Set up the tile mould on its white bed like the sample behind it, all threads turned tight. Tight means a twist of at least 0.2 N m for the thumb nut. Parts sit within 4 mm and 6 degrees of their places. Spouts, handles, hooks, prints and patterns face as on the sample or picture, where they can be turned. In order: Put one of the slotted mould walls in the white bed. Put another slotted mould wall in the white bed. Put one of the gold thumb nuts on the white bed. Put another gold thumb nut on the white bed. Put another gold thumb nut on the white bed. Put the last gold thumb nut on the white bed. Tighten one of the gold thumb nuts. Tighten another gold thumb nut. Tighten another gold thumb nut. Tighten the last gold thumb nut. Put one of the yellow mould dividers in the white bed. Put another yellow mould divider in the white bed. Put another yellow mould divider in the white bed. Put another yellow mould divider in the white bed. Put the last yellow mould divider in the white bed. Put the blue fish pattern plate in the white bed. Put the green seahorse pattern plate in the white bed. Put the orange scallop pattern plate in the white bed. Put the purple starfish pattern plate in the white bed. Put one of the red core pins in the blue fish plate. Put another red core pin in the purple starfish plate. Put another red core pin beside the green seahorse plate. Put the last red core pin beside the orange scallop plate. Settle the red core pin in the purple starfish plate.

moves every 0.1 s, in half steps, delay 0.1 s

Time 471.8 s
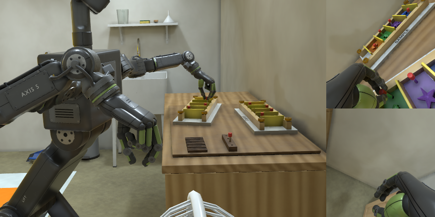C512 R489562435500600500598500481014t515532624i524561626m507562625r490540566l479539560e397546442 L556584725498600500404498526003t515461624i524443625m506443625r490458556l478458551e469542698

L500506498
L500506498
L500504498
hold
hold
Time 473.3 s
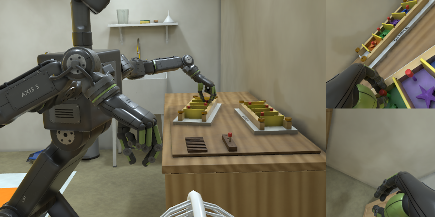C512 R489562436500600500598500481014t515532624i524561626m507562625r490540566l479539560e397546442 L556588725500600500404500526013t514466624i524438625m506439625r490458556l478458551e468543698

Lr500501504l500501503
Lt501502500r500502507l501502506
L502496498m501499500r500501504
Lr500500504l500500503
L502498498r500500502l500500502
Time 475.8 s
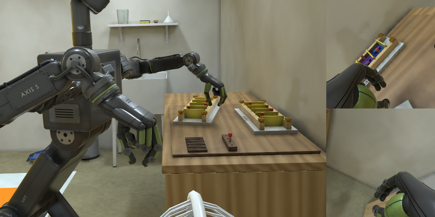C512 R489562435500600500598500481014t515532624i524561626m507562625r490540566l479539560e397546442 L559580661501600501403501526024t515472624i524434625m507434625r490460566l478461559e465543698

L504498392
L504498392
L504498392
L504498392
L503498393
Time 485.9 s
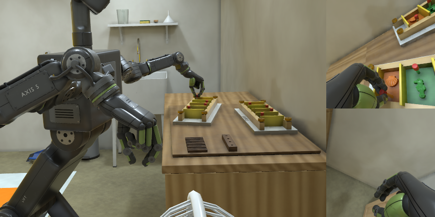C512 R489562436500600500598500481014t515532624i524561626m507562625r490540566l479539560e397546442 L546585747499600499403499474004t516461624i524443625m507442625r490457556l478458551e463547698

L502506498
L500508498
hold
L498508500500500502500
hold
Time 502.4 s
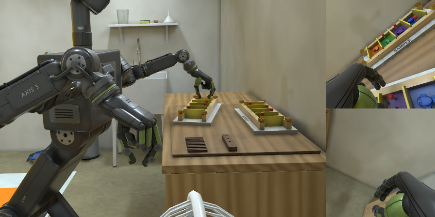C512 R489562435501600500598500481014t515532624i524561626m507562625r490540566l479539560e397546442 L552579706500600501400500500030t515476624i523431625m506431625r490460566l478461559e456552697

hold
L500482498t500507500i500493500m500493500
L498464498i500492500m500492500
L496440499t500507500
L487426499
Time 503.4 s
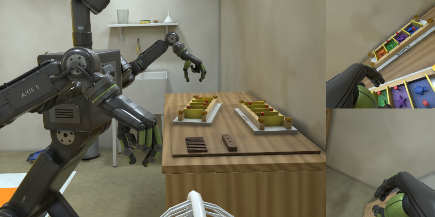C512 R489562435500600500598500481014t515532624i524561626m507562625r490540566l479539560e397546442 L537557706500600501400500499046t515483624i523423625m506423625r490460566l478461559e454552697

L416502500e451534484
L436510500
L461512501
L484508500
L498502498500500502500
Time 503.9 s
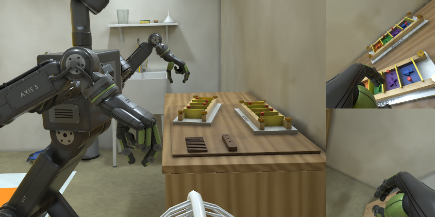C512 R488562435501600500598499481014t515532624i524561626m507562625r490540566l479539560e397546442 L519559706500600501400500499046t515483624i523423625m506423625r490460566l478461559e442561693

hold
hold
hold
hold
L502500498
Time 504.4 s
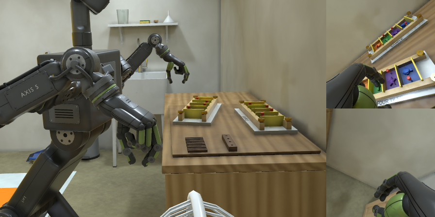C512 R489562435501600500598500481014t515532624i524561626m507562625r490540566l479539560e397546442 L519559706499600501400499499046t515483624i523423625m506423625r490460566l478461559e442561693

hold
hold
hold
hold
hold
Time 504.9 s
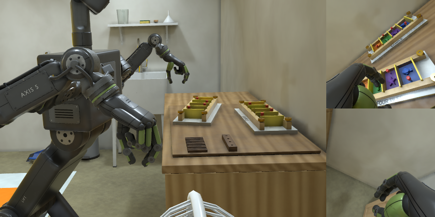C512 R489562435501600500598500481014t515532624i524561626m507562625r490540566l479539560e397546442 L519559706499600501400499499046t515483624i523423625m506423625r490460566l478461559e442561693

done
